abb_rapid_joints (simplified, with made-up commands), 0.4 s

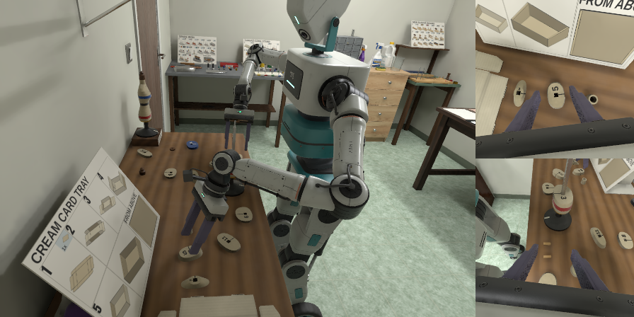R joints 93 68 -124 136 -103 28 -14, 315 -105 101, 12 63 -77, 98 -18 0, 74. L joints 25 59 -33 107 -135 80 52, 498 397 56, 37 13 -92, 34 -94 0, 66. Torso joints 401. Base. Camera 472 1015 667, -13 -87 -48, -99 11 7
T_ROB_R: MoveAbsJ [92.9,68.1,-124.3,135.9,-103.4,28.5,-14.4], v10, fine, tool0;
T_ROB_R: g_MoveTo 74.2;
T_ROB_L: MoveAbsJ [25.1,59.5,-32.6,107.0,-135.2,79.5,51.7], v10, fine, tool0;
T_ROB_L: g_MoveTo 65.6;
Set_torso [400.7];
Set_base [0.0,0.0,0.0];

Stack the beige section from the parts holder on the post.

T_ROB_R: MoveAbsJ [87.6,78.8,-125.2,136.7,-109.9,31.8,-15.2], v200, fine, tool0;
T_ROB_R: g_MoveTo 72.2;
T_ROB_L: MoveAbsJ [25.1,59.3,-32.7,106.8,-135.3,79.5,51.6], v10, fine, tool0;
Set_torso [401.7];
Set_base [-0.1,0.0,0.0];
